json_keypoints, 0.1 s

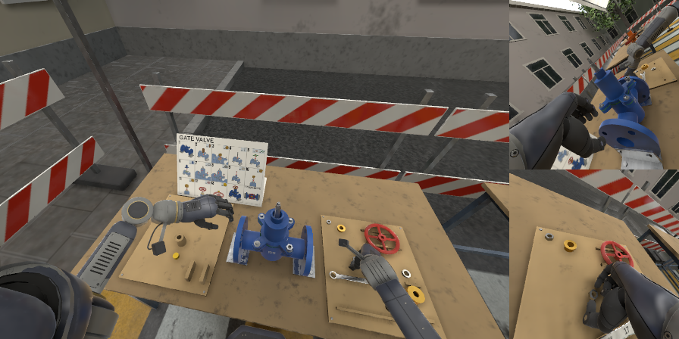R 454 -315 729, 7 10 -99, 81 -59 0, 14, tips 18 26 107, 17 68 108, 7 43 74, -10 40 66, -22 39 59. L 411 167 943, 22 -40 -89, -44 78 -45, 40, tips 15 -19 124, 21 -74 125, 4 -74 125, -12 -75 122, -28 -77 109. Base. Camera 113 14 1490, 70 12 -70, 17 -99 0
{"right": {"points": [445.1, -326.7, 848.4, 439.6, -304.6, 729.4, 467.6, -324.8, 729.3], "thumb": [17.6, 25.9, 106.8], "index": [17.1, 67.6, 108.2], "middle": [6.5, 43.2, 74.1], "ring": [-9.9, 40.1, 65.9], "little": [-21.7, 38.8, 59.2]}, "left": {"points": [384.2, 214.4, 1049.8, 397.7, 190.1, 929.3, 423.8, 143.5, 956.6], "thumb": [15.2, -19.3, 124.3], "index": [21.0, -74.4, 125.4], "middle": [4.1, -74.1, 124.9], "ring": [-12.4, -74.9, 122.0], "little": [-27.9, -77.0, 109.0]}, "base": [0.0, 0.0, 0.000]}

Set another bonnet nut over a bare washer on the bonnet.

{"right": {"points": [444.8, -326.8, 842.9, 439.3, -304.7, 723.8, 467.6, -325.1, 723.8], "thumb": [18.0, 25.7, 107.1], "index": [17.0, 67.5, 108.2], "middle": [6.1, 43.7, 73.6], "ring": [-9.9, 40.0, 65.9], "little": [-21.5, 38.8, 59.2]}, "left": {"points": [384.1, 214.6, 1049.8, 397.6, 190.3, 929.3, 423.7, 143.6, 956.5], "thumb": [15.4, -19.6, 123.8], "index": [21.0, -74.3, 125.2], "middle": [4.1, -73.9, 124.7], "ring": [-12.4, -74.8, 122.0], "little": [-27.9, -76.8, 109.0]}, "base": [-0.1, -0.1, 0.000]}
